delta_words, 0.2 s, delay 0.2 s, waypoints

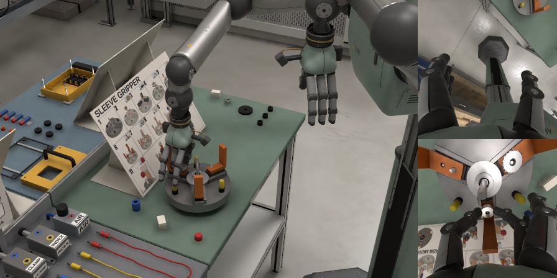R -85 1018 1279, 1 100 -1, -48 -1 -88, 17, tips 0 -18 144, 23 78 145, 0 17 146, -23 79 145. L 233 680 1089, 0 100 0, -14 0 99, 126, tips 0 76 145, 23 -74 147, 0 -74 147, -23 -74 147. Base. Camera 1119, 0 59 81, 100 1 0

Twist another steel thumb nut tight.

R up 3 tipaway 0 open 3t500499500i500500500m500502500r500500499 L right 0 tipaway 0 B500500500
